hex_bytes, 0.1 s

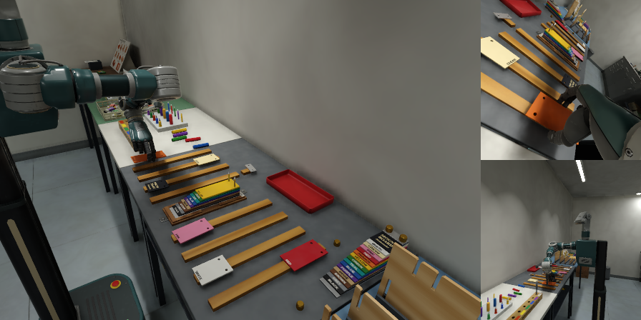R -364 541 1041, 0 100 -1, 52 -1 -86, 56, tips 15 10 125, 24 81 125, 6 81 125, -10 40 64, -22 39 57. Base. Camera 598, 0 47 88, 100 0 0

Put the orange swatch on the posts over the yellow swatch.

83F8BB766800800800714800800800800800800800800800800800800800800800800800800
